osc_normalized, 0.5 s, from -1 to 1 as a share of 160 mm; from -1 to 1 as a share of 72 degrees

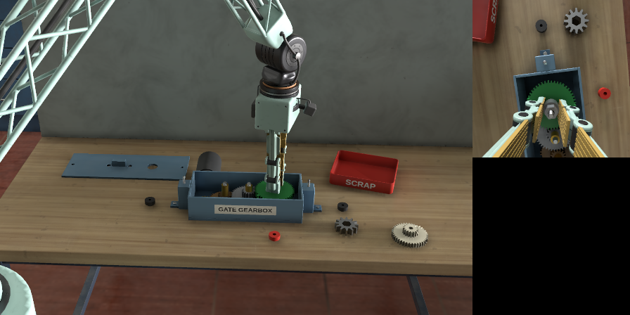R 551 -568 85, 0 0 -100, -97 26 0, 26. Base. Camera -731 -521 884, 87 3 -50, 4 -100 1

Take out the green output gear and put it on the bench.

[0.001, 0.001, 0.387, 0.000, 0.000, 0.000, 0.76, 0.000, 0.000, 0.000]
